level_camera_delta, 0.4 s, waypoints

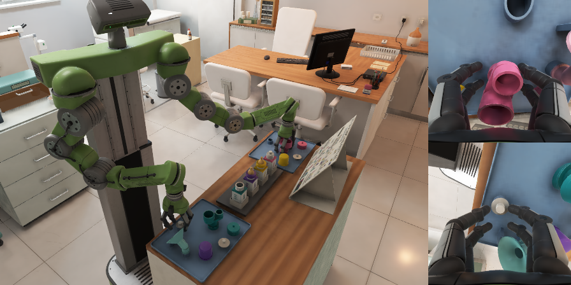R -146 908 816, 0 100 0, 96 0 -27, 29, tips 18 -23 147, 18 22 146, -18 22 147, -18 -22 146. L 367 933 1363, 0 100 0, 67 0 74, 60, tips 18 38 146, 18 -38 147, -18 -38 147, -18 37 146. Base. Camera 952, 0 55 84, 100 1 0

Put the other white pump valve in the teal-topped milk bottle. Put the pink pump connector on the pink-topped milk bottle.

R501499500500501500491t500505500i500496500m500495500r500505500 L501499500500501500490t500495500i500505500m500505500r500495500 B500500500
